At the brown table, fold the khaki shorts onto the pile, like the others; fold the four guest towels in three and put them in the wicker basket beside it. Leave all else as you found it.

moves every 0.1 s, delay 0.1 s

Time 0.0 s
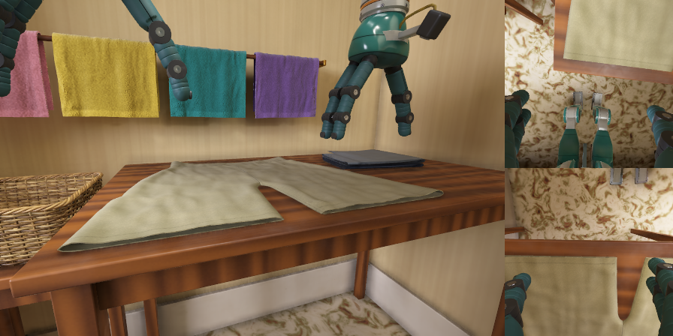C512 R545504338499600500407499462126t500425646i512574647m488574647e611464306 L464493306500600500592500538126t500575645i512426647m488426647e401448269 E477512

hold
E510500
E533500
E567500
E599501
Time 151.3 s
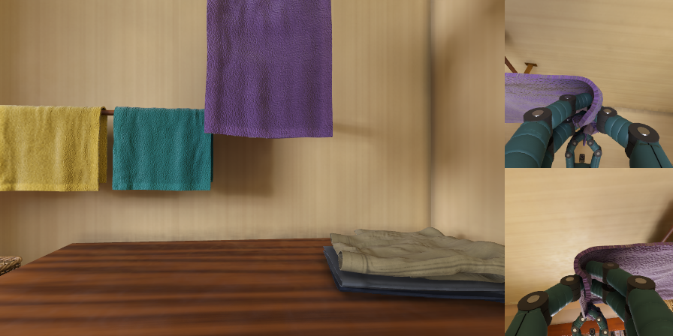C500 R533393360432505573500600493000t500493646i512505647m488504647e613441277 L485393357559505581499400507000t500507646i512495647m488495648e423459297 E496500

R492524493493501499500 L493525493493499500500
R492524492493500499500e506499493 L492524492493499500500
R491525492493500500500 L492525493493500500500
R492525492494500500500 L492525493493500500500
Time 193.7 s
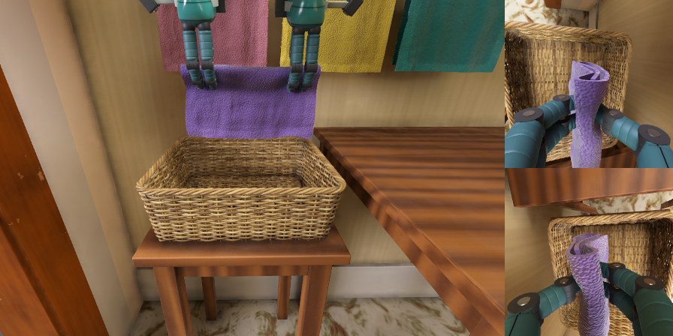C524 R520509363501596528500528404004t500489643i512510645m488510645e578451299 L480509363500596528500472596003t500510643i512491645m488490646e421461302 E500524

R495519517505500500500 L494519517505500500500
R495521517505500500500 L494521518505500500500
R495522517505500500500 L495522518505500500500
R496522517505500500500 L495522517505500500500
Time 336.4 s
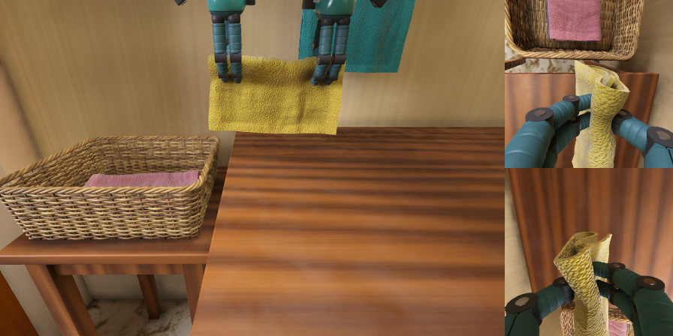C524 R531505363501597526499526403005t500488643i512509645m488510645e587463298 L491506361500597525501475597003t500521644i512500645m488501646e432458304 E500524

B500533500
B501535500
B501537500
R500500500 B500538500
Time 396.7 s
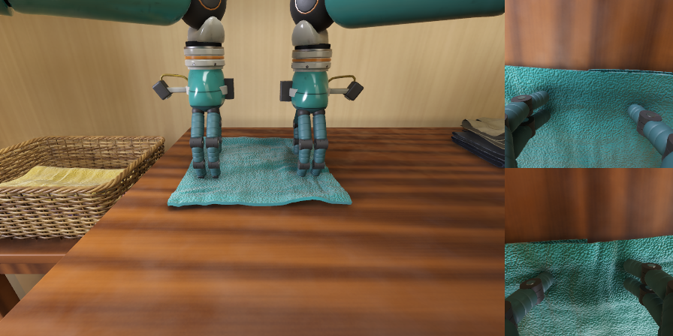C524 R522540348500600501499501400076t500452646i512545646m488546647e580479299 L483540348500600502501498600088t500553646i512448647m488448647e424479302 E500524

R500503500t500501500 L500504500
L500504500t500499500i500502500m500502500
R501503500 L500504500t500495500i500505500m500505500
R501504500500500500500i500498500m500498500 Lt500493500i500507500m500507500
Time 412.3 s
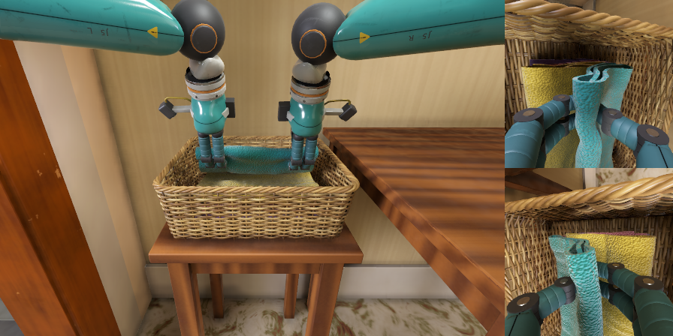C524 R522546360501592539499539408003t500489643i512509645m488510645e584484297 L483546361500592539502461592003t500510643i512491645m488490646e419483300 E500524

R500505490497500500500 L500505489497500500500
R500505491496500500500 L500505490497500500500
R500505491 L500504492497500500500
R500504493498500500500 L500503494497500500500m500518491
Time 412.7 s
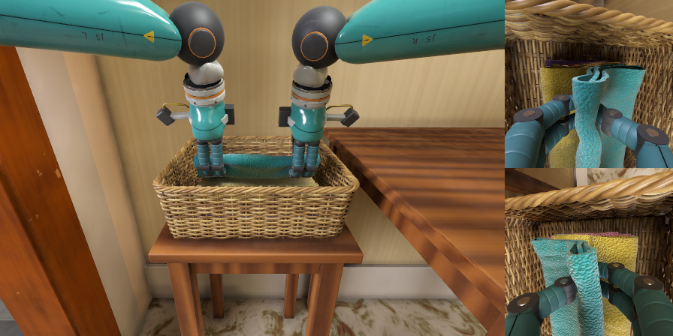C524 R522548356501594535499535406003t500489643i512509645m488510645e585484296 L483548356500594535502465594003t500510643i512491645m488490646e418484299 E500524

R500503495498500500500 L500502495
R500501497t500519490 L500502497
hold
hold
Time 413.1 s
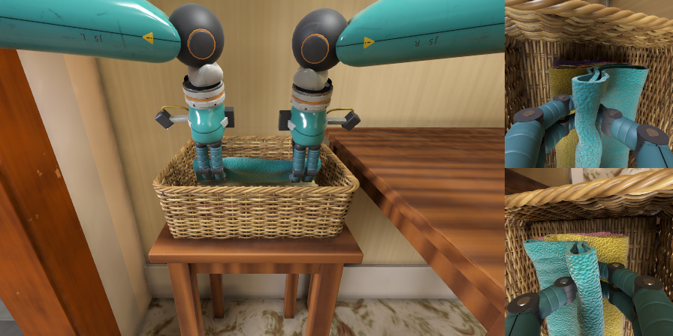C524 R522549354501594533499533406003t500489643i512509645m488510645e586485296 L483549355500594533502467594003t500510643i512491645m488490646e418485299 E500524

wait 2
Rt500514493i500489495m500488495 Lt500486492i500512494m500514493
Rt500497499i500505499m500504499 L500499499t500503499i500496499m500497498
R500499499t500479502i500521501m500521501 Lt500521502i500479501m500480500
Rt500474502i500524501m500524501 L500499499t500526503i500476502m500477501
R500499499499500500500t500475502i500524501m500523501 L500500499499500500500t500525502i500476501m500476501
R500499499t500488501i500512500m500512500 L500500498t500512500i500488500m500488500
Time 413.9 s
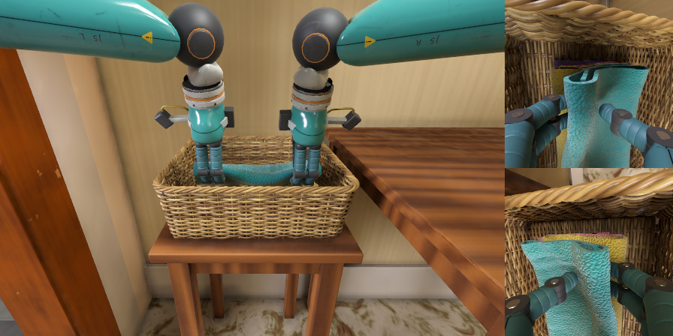C524 R522549354501594533499533406034t500474644i512524646m488525646e586485296 L483549354500594533502467594033t500525645i512476646m488476646e418485299 E500524

R500499499t500497500i500505500m500505500 L500499498t500504500m500495500
R500500498t500501500m500501500
R500499498 L500499499
L500499499499500500500
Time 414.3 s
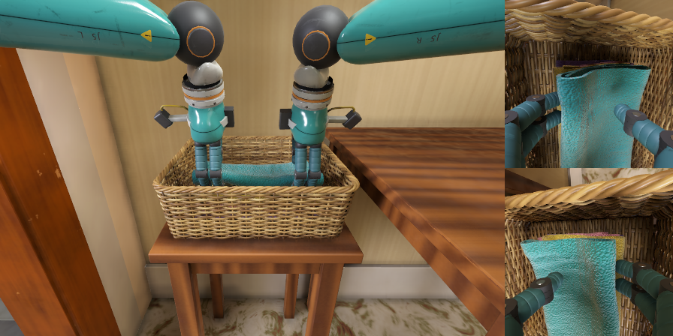C524 R522549353501595532499532405057t500463645i512536646m488536646e586485296 L483549353500595532502468595056t500537645i512464646m488464646e418484299 E500524

R500499499499500500500 L500499499
R500499499 L500499499
R500498499 L500498498
R500498499 L500497499499500500500
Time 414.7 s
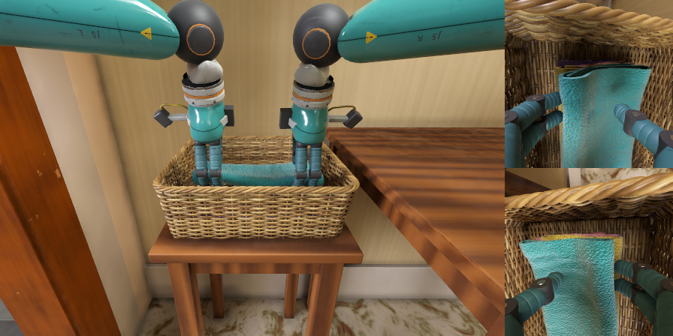C524 R522548352501595531499531405056t500463645i512536646m488536646e586485296 L483548353500595531502469595056t500537645i512464646m488464646e418484299 E500524

R500496499499500500500 L500496499
R500493499 L500494499499500499500
R500491500498500500500 L500491500499500499500
R500489500 L500488500498500500500
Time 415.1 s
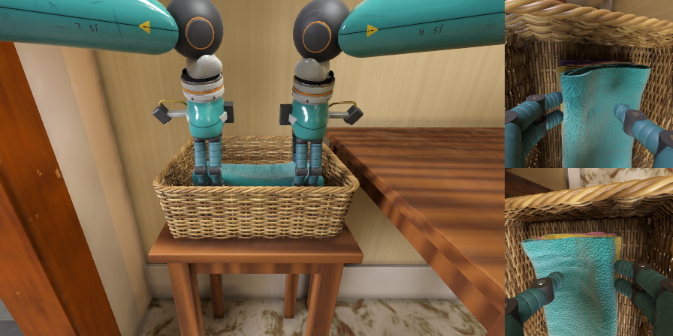C524 R522546352501595530499530405056t500463645i512536646m488536646e586484296 L483547352501595530501470595056t500537645i512464646m488464646e417483299 E500524

R500487500 L500486500
R500485500499500501500 L500486500
R500484500 L500485499499500500500
R500484500499501500500 L500484500
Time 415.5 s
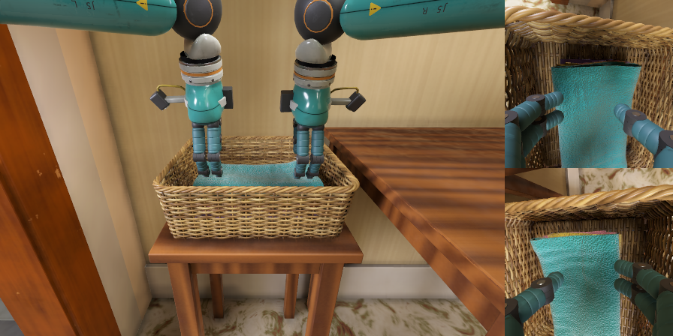C524 R522541352500596529499529404056t500463645i512536646m488536646e587481296 L483541352501596528501472596056t500537645i512464646m488464646e417481300 E500524

R500483501499500500500 L499483502
R501481503 L499481503500500499500
R502478505500500501500 L498477505
R503475507500500502500 L497475507500501498500
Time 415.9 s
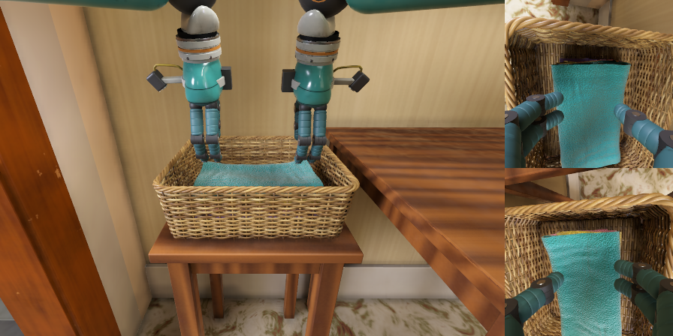C524 R523533352500596527499527404056t500463645i512536646m488536646e587477297 L482533353501596528501472596056t500537645i512464646m488464646e417477300 E500524

R504474508500499503500 L496475508
R503474509500499503500 L496474508500501498500
R503475509 L497475509500501497500
R503478508500500502500 L497478508e499487500
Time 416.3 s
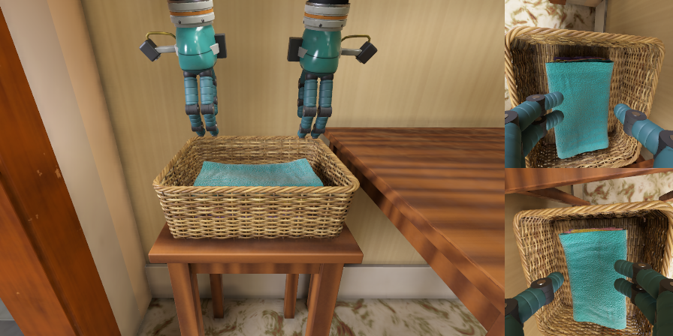C524 R524522356496596527499527404056t500463645i512536646m488536646e588472297 L481522356504596528502472596056t500537645i512464646m488464646e416472300 E500524

R503483506 L497482507500500498500e499488500
R503487505500500502500 L498487505
R501493502 L499494502
R500497501 L500498501
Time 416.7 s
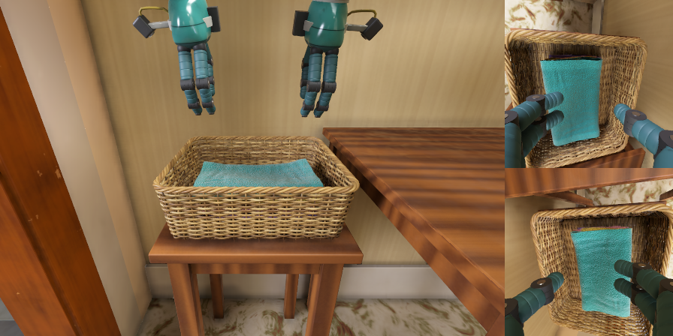C524 R525515358494596527498527404056t500463645i512536646m488536646e588469297 L480515359507596527501473596056t500537645i512464646m488464646e415467300 E500524

hold
hold
R501499497t500495500i500504500m500504500 L499498496500500499500t500504500i500496500m500496500
R503497493t500487500i500513500m500513500 L497497493t500513500i500487500m500487500
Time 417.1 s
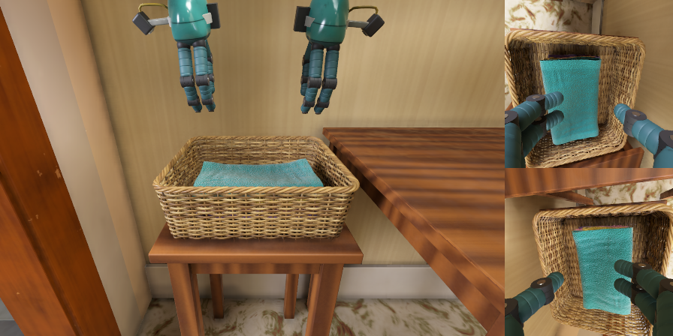C524 R525514359493596527498527404056t500463645i512536646m488536646e588468297 L480514359507596527501473596056t500537645i512464646m488464646e415467300 E500524

R504496490501499501500t500479500i500521500m500521500 L495496490t500521500i500479500m500479500
R505496489t500477500i500526500m500523500 L494496489501501499500t500526500i500477500m500477500
R505495487501500501500t500473500i500526500m500527500e512495495 L494495487t500527500i500473500m500473500
R505494486501500501500t500483501i500515501 L493494486501500499500t500516501
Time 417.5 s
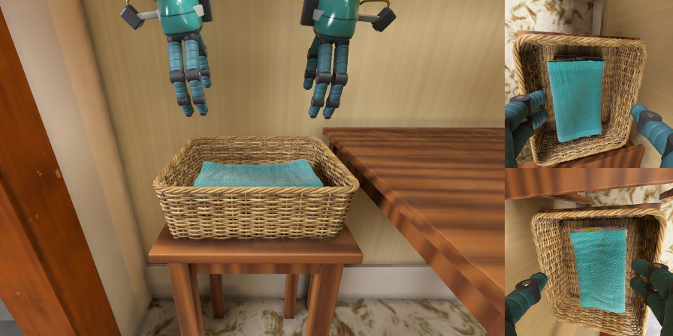C524 R527512354492596529498529404102t500440646i512560647m488558647e592468295 L478512355509595528502471596102t500561646i512442647m488442647e411467299 E500524

R506493485i500510499 L493493485501500499500t500507500
R508493484500499501500t500495499 L493493484501500499500t500505499
R508492483501499502500t500497499 L492493483500501498500t500503499
R507492482501500502500t500499499 L491492482500501498500t500502499
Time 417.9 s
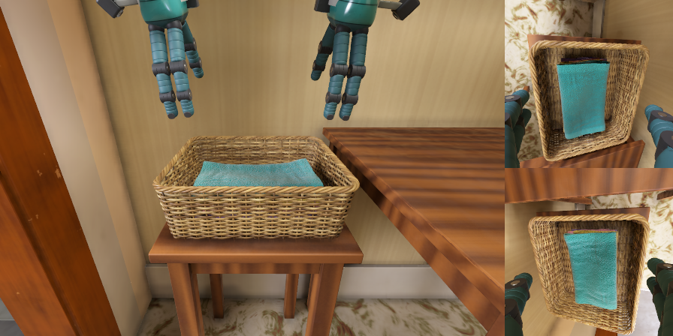C524 R530509347490595530499530405126t500426646i512573647m488574647e598466292 L475509348511595530501470595126t500575646i512426647m488426647e405465296 E500524

R507492481501500502500i500501500 L491492481501501498500
R508492481 L491492481
R508492481501499501500 L491492481501500499500
R508492480501499502500 L491492481501500498500
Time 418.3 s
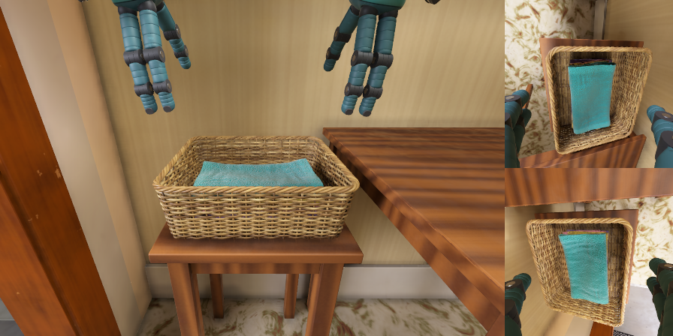C524 R533505339488594532498532405126t500425645i512574646m488574647e605465288 L471505340514594531502468595126t500575645i512426647m488426647e397464292 E500524

R508491480501499502500 L490492480501501498500
R508491480501499502500 L490491480501501499500
R508492481 L491491481501501499500
R508492482501500501500 L492492482501500498500
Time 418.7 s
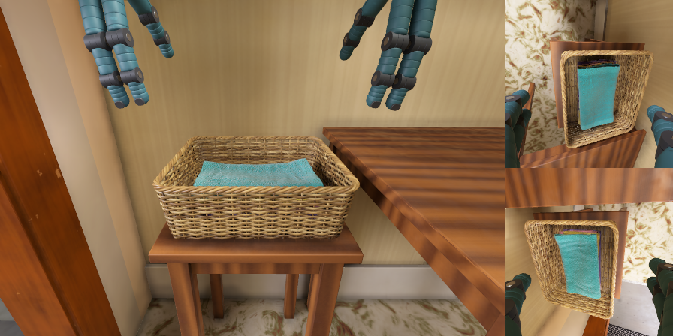C524 R537502331485593534499534406126t500425645i512574646m488574647e612463282 L467502332516593533502466594126t500575645i512426647m488426647e390462286 E500524

R508492482501500501500 L491493482501500498500
R507492482501499502500 L491492482
R507493483 L492492483500501499500
R507493484500499501500 L493493484501501498500
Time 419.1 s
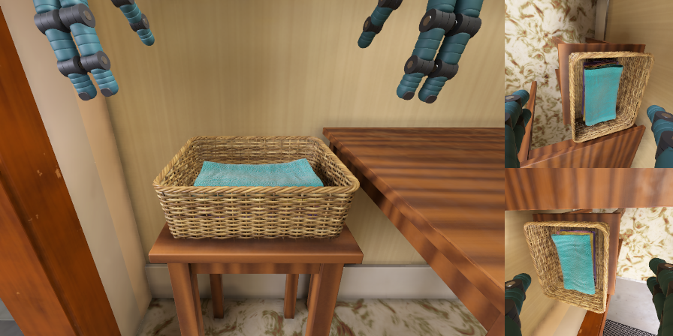C524 R540498323483592535499536407126t500425645i512574646m488574647e618460276 L463498324518592535501465594126t500575645i512426647m488426647e384460281 E500524

R506493486501499501500 L493494486
R505494487501500501500 L493495487
R505495488500500501500 L495495488500501499500
R505496489500500501500 L496495490e492492489
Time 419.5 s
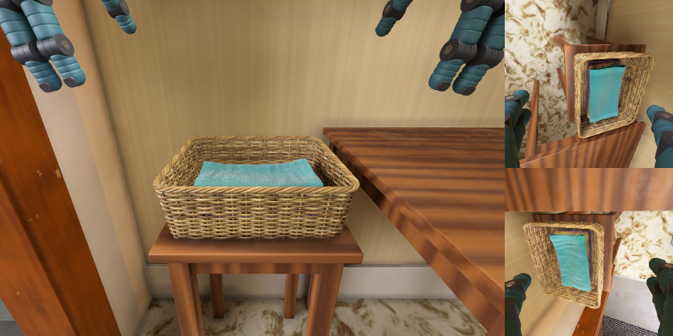C524 R542496317481591536499537407126t500425645i512574646m488574647e622458271 L460496318520591535501464593126t500575645i512426647m488426647e379458275 E500524

R504496491e507492490 L496496492
R503497493501499501500 L496497493501500500500
hold
R500500499500500500500
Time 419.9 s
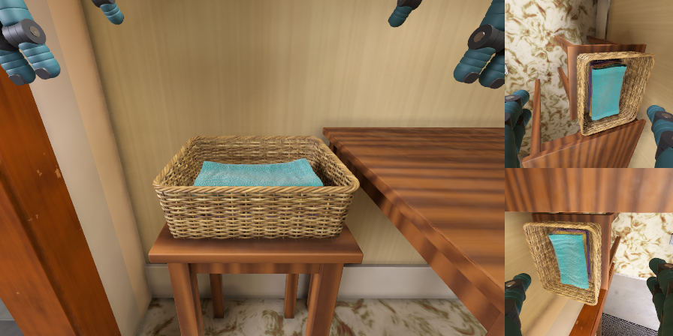C524 R544494313480591537499538407126t500425645i512574646m488574647e625455266 L458494315521591536502463593126t500575645i512426647m488426647e376455271 E500524

hold
hold
E497500
E482496
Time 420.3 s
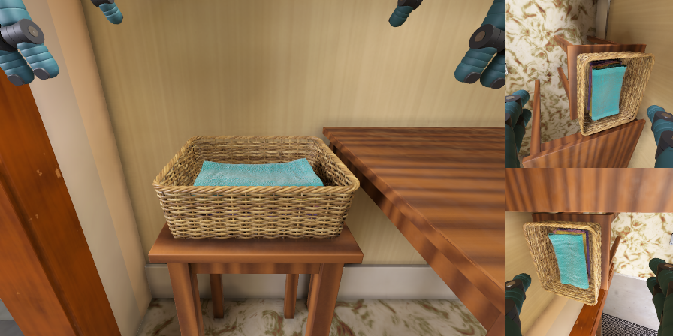C524 R544494313480591537499538407126t500425645i512574646m488574647e625455266 L458494314521591536502463593126t500575645i512426647m488426647e376455271 E500524

E453490
E418482
E389476
E375473
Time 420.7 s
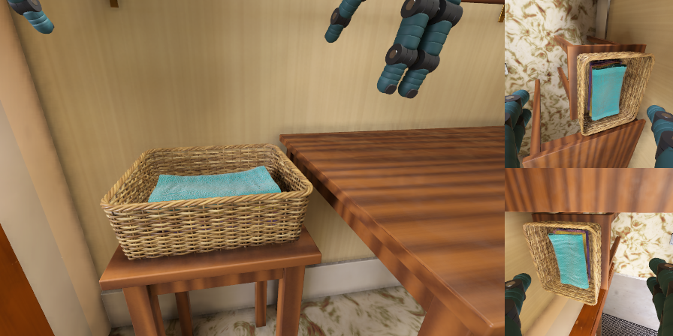C521 R524495321472591532519538409126t500425645i512574646m488574647e613456293 L440495303513591540481463591126t500575645i512426647m488426647e369456243 E487521

E378473
L500500500500500499500 E398477
E431485
hold
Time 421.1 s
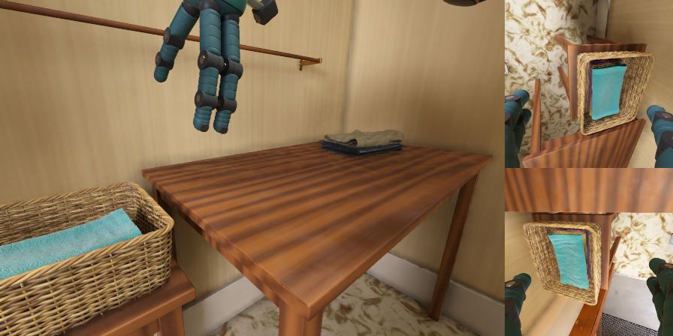C515 R476498321460591515560538430126t500425645i512574646m488574647e567459339 L410498265493591541440463571126t500575645i512426647m488426647e377458178 E459515

hold
hold
hold
hold
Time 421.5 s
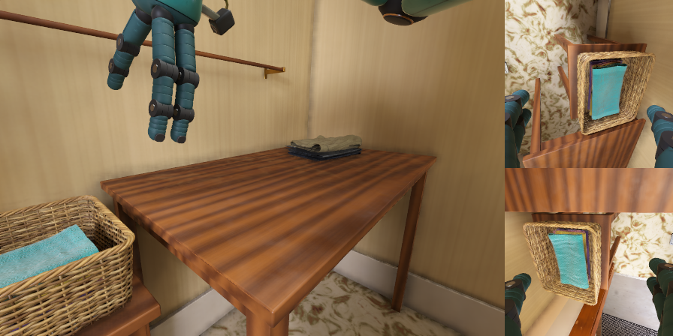C514 R468498318459591511566538435126t500425645i512574646m488574647e558459344 L407498258489591541434463565126t500575645i512426647m488426647e382459168 E454514

hold
hold
hold
hold
